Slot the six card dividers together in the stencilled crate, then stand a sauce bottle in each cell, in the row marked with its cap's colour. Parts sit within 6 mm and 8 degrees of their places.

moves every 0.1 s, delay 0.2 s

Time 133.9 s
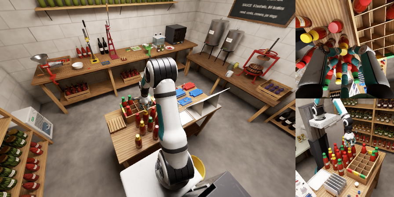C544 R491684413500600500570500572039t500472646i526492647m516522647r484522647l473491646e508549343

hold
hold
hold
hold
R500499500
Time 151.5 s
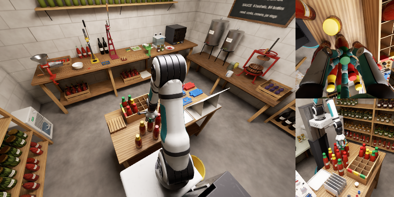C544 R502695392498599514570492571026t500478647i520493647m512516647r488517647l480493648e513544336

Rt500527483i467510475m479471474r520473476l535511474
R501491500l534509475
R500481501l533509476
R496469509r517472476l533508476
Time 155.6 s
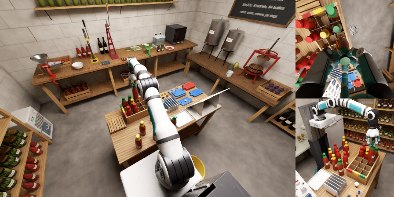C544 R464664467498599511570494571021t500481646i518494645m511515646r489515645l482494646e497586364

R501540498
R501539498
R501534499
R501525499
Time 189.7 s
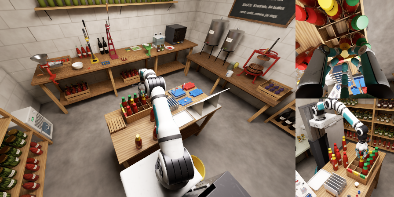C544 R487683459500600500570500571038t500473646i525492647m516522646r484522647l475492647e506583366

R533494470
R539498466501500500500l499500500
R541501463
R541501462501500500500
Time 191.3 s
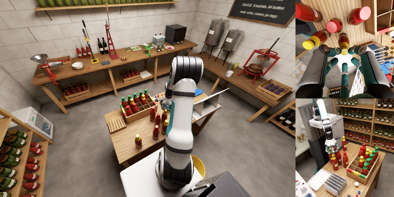C544 R538684413500600504570497572038t500473646i526492647m516522646r484522647l474492647e529547341

hold
R500512500
R500524500
R500526499
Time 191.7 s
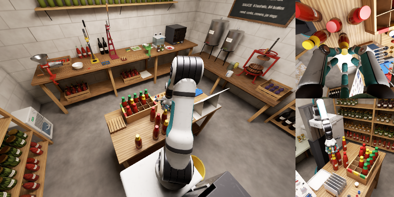C544 R538684413500600505570496571038t500473646i526492647m516522646r484522647l474492647e529547341

R501520500t500501500i498500500m499499500r501498500l502500500
R501512499t500504500i495501500m497497500r503496500l505501500
R500505498
R500501498t500504500i495502500m497496500r503496500l505502500
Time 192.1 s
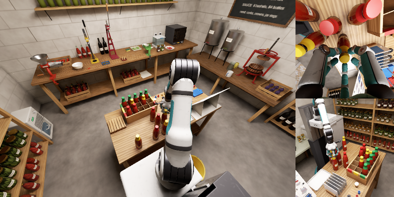C544 R538695413500600505570496571037t500473646i525492647m516521646r485521647l474492647e530552347

Rt500504500i495502500m497496500r503495500l505502500
Rt500504500i495502500m498496500r503496500l505502500
Rt500504500i499500499m497496500r503495499l505502499
R500499499t500499500m497496500r501499499l501500499
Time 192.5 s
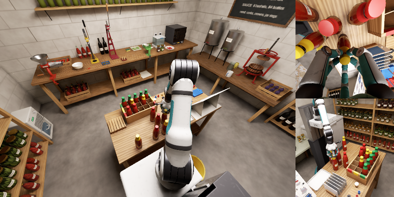C544 R538696413500600505570496571026t500478646i520493647m512517647r488516647l480494647e530553348

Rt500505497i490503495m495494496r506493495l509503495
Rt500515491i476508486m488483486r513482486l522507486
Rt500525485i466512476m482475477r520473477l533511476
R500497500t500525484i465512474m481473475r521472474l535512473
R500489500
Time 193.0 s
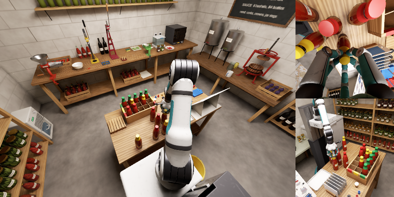C544 R538696413500600505570496571022t500480646i518494646m510515646r489514646l482494647e530553348

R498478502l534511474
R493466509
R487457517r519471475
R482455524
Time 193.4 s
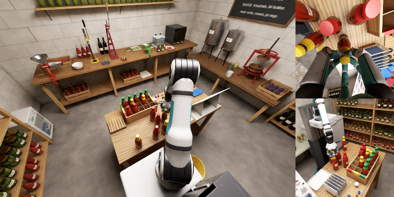C544 R538692413500600505570497571020t500481645i518494646m511514646r490515646l483495646e530551345

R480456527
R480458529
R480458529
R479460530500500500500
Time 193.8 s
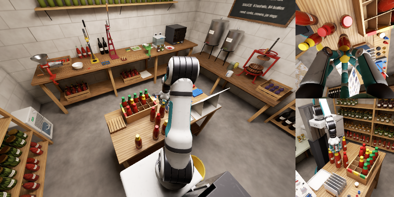C544 R530673425500600505570496572020t500481645i517494647m511514646r490514646l482495646e525547342

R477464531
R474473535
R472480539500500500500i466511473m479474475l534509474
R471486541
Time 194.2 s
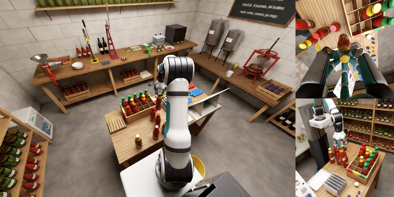C544 R522660437501600504570496571020t500481645i517494647m511514646r490514646l482495646e522549344

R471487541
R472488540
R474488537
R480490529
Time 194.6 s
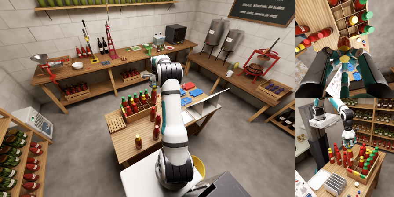C544 R510654454501600504570497571020t500481645i517494646m511514646r489514646l483494646e517560354

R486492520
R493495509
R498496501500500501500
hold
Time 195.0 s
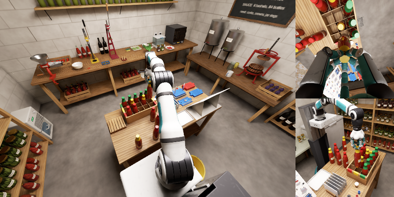C544 R501651467501600504570497571020t500481645i517494646m511514646r489514646l482494646e513576363

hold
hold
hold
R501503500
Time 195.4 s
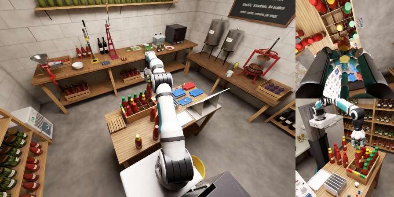C544 R501651468500600504570498571020t500481645i517494646m511514646r489514646l482494646e513577364

R501510500
R501522500
R500529499500500499500
R500532498
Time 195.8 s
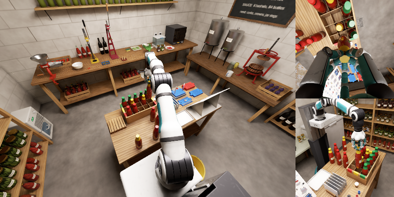C544 R501655468500600504570497571020t500481645i517494646m511514646r489514646l483494646e513580365

R500532498500500500500
R500535498
R501540498
R500539498
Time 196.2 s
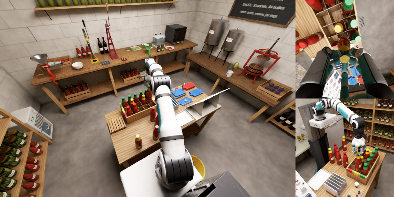C544 R501668468501600503570497571020t500481645i517494646m511514646r489514646l482494646e513584367

R500534498
R500525498
R501519498t500518489i473509481m483480483r516478482l527507482
R501511499t500506497i490503495m494493495r506492495l510503495
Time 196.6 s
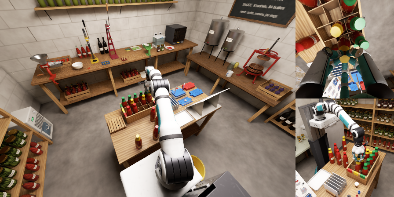C544 R501687468501600503570498571020t500481645i517494646m511514646r489514646l482494646e512593370

R500505499t500499500i500500501m501500500r500500501l500500501
Ri501500500r500501500l499500500
Rt500499500m500500499
Ri500500499m500500499r500500499l500500499
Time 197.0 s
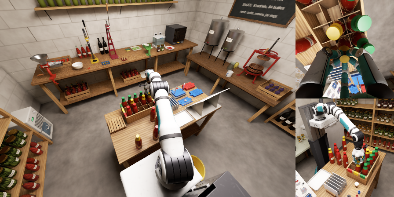C544 R501691469500600503570497571022t500480646i518494647m511515646r489515647l481494647e512595370

R500501498t500498499i502499499m501502499r499502499l498499499
Rt500497499i503499499m502503500r498502499l497499499
Rr498502499l497499499
Rt500499500m501501500
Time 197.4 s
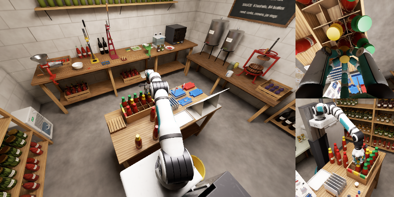C544 R501692468501600503570497571026t500478645i520493647m512517645r487517646l479493646e512595371

R500497499t500501500l500499500
R500494498t500499500i503499500m502502500r498503500l498499500
R500487498t500497501i504499501m502503501l498499501
R500480497m502503501r499503501
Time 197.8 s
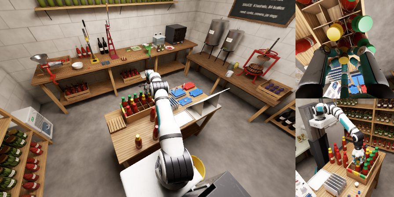C544 R501691468500600503570497571031t500477645i522493646m514518645r485519646l476492646e512594370

R501476494m501502501
R502474489t500499501i501500500l499500500
R505481478499500500500t500499501m501501500
R507489466
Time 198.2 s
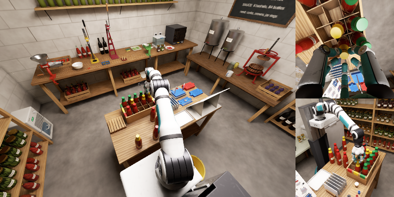C544 R501685467500600503570497571037t500474646i526492647m516521646r484522646l475492647e512589369

R509496455499500500500
R510499449499500500500
R511502447498500500500
R511504447
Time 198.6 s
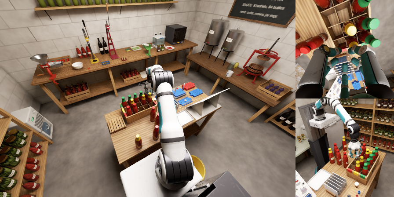C544 R503680455500600503570498572038t500473647i526492647m516522646r484522647l474492647e514572361

R510505449498500500500
R509505451
R507507462
R506509474
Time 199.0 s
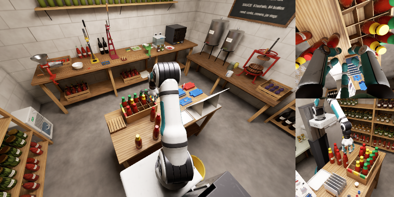C544 R507681433500600501570499572039t500473647i526492647m516522646r484522647l474492647e516557351

R503507486
R502502495499500500500
hold
hold
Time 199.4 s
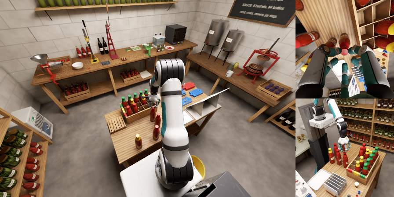C544 R509685421500600501570499572039t500473647i526492647m516522646r484522647l474492647e517552347

R500511499
R500522500
R500525500
R501519500t500502500i498500500m499499500r501498500l502500500
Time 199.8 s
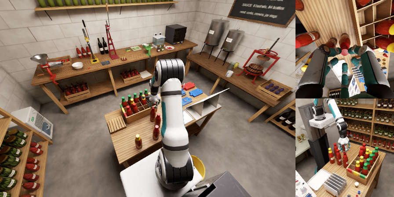C544 R510686421500600500570500572039t500473647i526492647m516522646r484522647l474492647e517553348

R501512499t500506500i495501500m497497500r503496500l505501500
R501505499r503496500
Rt500506500i495502500m497497500r503496500l505502500
Rt500506500i495502500m497496500r503495500l505502500
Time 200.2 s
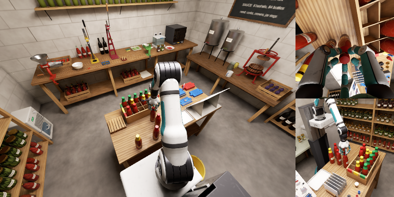C544 R510695421500600500570500572035t500475647i525492647m516521646r485521647l476492647e516558352

Rt500501500i495502500r503496500l505502500
R500500499i495502500m497496500r503495500l505502500
Rt500499499i499500499m497496500r500499499l500500499
R501500499t500508497i492503496m496495497r505493496l508503496
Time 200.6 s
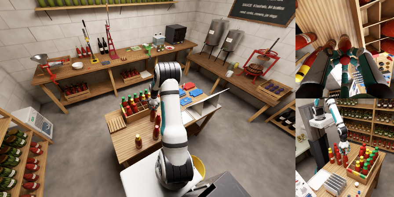C544 R510695421500600500570500572025t500479648i519494647m512517647r488517648l480494647e516558352

Rt500518491i479508487m489484489r513483487l522507487
Rt500526485i468511477m482475478r520473477l533511476
R501498499t500527483i466511473m480472475r522470473l535511473
R500489500m481472474
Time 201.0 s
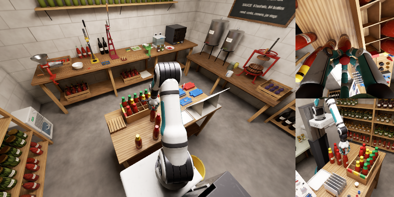C544 R510696421500600500570500572022t500481647i518494647m511515647r488515647l481494647e516558352

R500477501t500525483
R500462504
R500450507m481473475r521471473
R500444510
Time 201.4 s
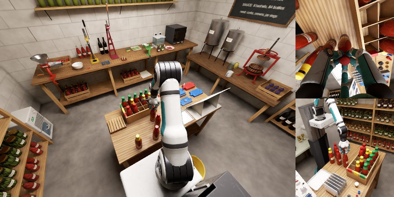C544 R510690421500600500570500572020t500482646i517495646m510515646r489515647l482494646e517554348

R500444512
R500447515
R499450519
R499457529
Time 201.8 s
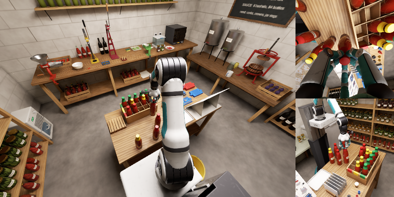C544 R509671426500600500570500572020t500482646i517495646m510515646r489515646l482494646e517549343

R499464537
R499470541
R498474540
R499483531
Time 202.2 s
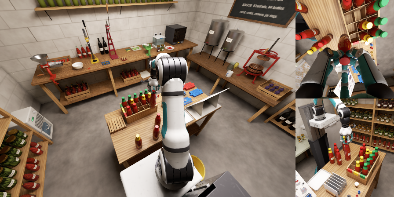C544 R509653438500600500570500572020t500482646i517495646m510515646r489515646l482494646e517550345

R499493522i466509474r522471473l534511473
R500504512
R500510505
R500508501
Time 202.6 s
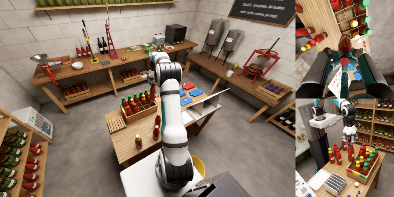C544 R508647451500600499570500572020t500482646i517495646m510515646r489515646l482494646e517559353

hold
hold
hold
hold
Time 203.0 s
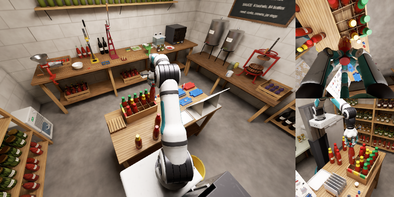C544 R508651453500600500570500572020t500482646i517495646m510515646r489515646l482494646e517561355

R500507499500500499500
R500518499
R500528499
R500531498
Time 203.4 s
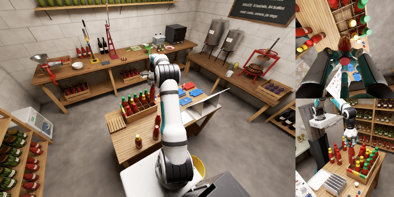C544 R508652453501600500570500572020t500482646i517495646m510515646r489515646l482494646e516562355

R500532498
R500531498
R500535499
R501540498
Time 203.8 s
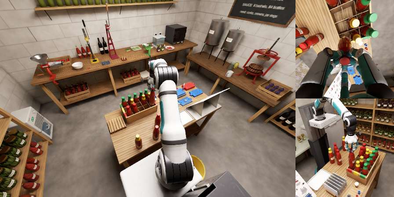C544 R508668453501600499570500572020t500482646i517495646m510515646r489515646l482494646e516568359

R501539498t499525484i466508475m482472475l534512473
R501534499500500500500
R500526499
R500520499t500519488i473507482m485478482r517477481l527509481
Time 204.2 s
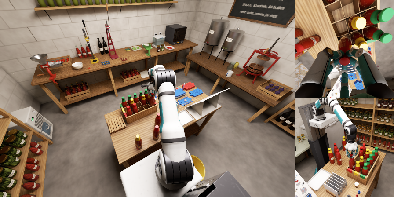C544 R508683453501600499570500572020t500482646i517495646m510515646r489515646l482494646e516574363

R500511499t500507497i490503495m495492495r506491495l510503495
R500504498t500499500i500501500m500501500r500500501l500500501
R500500498i501500500r500501500l499500500
Rt500500499m500500499r500501499
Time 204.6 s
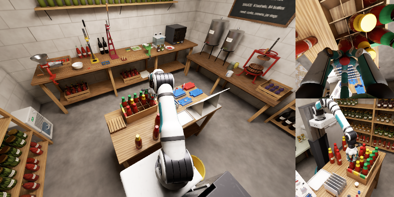C544 R508693453501600499570500572021t500481647i517494646m511515646r489515647l482494647e515579365

Rt500500499i500500499m500500499l500500499
Rt500498499i502499499m502502499r499502499l498500499
Rt500495499i506498499m504504500r497504499l495499499
R501498499t500494500i506498500m504505501r497505500l495498499
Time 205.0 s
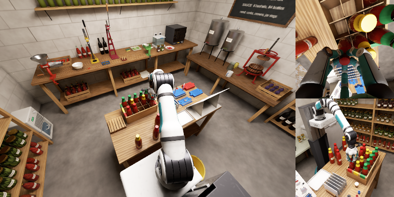C544 R508693453501600499570500572025t500479647i519494647m511517646r487517647l480494647e515579366

R501495499t500498500i503499500m502502501r499502500
R501488498t500497501i503499501m502502501r498503501l497499501
R501481498
R501474496
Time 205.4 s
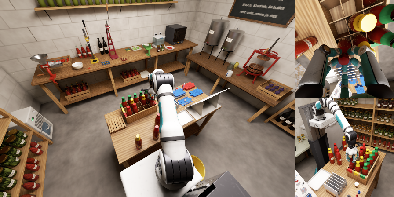C544 R508693453501600499570500572035t500474646i524492646m515521646r485521646l475492646e515579365

R502471493
R506475486
R510484477
R514493466
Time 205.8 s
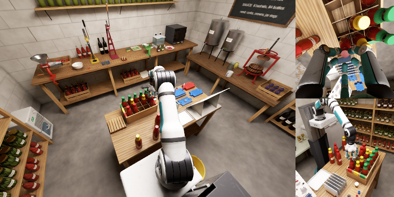C544 R509682452501600500570499572038t500473647i526492647m516522647r484522647l473492647e516570361

R517498457
R519500453
R520501452
R520501452
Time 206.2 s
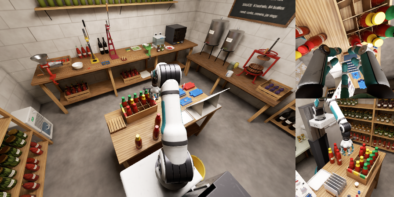C544 R514680439501600500570499572039t500473647i526492647m516522647r484522647l473492647e518560354

R520501452
R520501452500500501500
R520501452
R520501452
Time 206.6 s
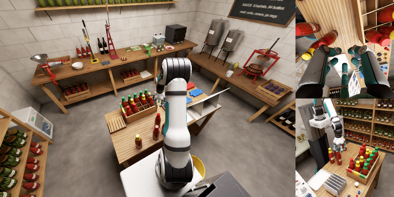C544 R523680417501600500570499572039t500473647i526492647m516522647r484522647l473492647e523547341

R519501452
R519502454
R518504458
R514507467
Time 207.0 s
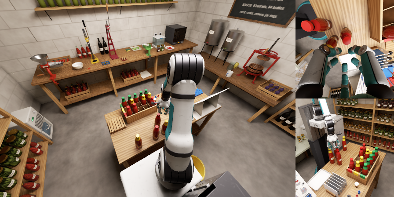C544 R530681399500600500570500572039t500473647i526492647m516522647r484522647l473492647e526541333

R509508477
R505506488
hold
hold
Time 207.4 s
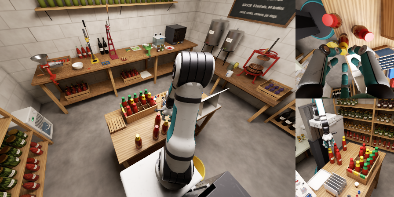C544 R536684385500600500570500572039t500473647i526492647m516522647r484523647l473492647e528538327

hold
R500511500
R501522500
R501525500
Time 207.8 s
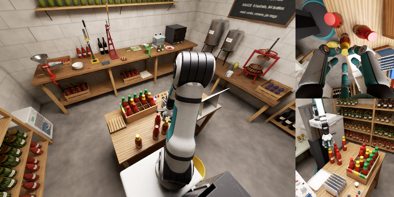C544 R537685384500600500570500572039t500473647i526492647m516522647r484523647l473492647e528538327

R501520500t500502500i498500500m499499500r501498500l503501500
R500513499t500505500i495501500m497496500r503495500l506502500
R500506498t500506500
Rt500506500i495502500m497496500r504495500l506502500
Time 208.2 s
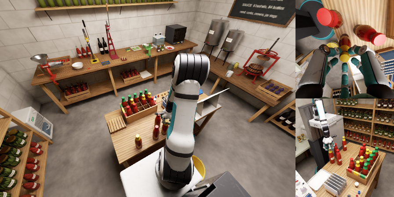C544 R537695384500600500570500572037t500473647i525492647m516521647r484522647l474492647e530543336

Rt500505500i495502500m497496500r504495500l506502500
Rt500506500i495502500m497496500r504495500l506502500
Rt500500499i499500500m497496500r504495500l502500499
Rt500506497i492503496m495493496r505493496l510503495
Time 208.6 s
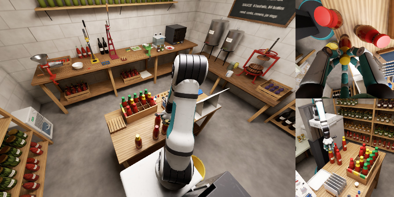C544 R537696384500600500570500572025t500479647i520493647m513517647r488517647l480494648e530543336

Rt500516490i478507486m487482486r513482485l523507485
Rt500526484i467511475m480474476r519473475l533511475
Rt500527482i466512473m479473474r520472473l535512472
Rt500526483l534511473
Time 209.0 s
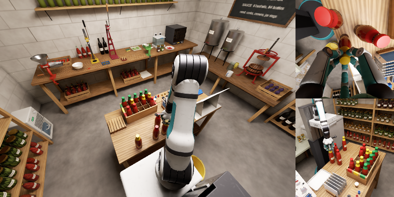C544 R537696384500600500570500572021t500480647i518493647m511515646r490515647l482494647e530543336

hold
Rl534510474
R500497500
hold
hold
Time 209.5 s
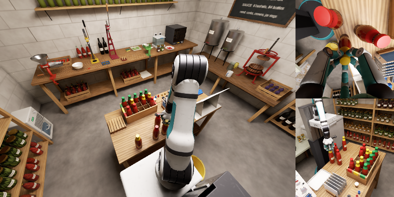C544 R537696384500600500570500572020t500481646i518494646m511514646r490515646l483495646e530544336

hold
R501487498
R500475499
R499460501r519471474l534509474
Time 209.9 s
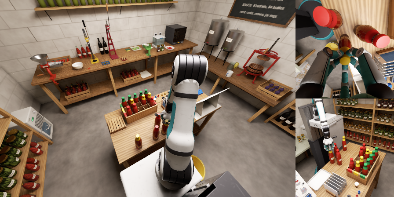C544 R537696384500600500570500572020t500481646i518494646m511514646r490515646l483495646e530544336

R497449502
R496443503
R496442504
R496443504
